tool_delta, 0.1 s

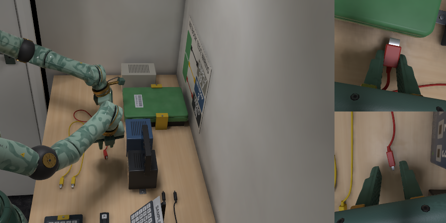R -144 986 978, -11 95 28, 94 0 34, 29. L -138 1014 1192, 35 94 5, 14 0 -99, 20. Base. Camera 1064, 5 64 77, 100 -8 0

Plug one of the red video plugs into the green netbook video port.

R500500500 L502499502500500500480 B500500500
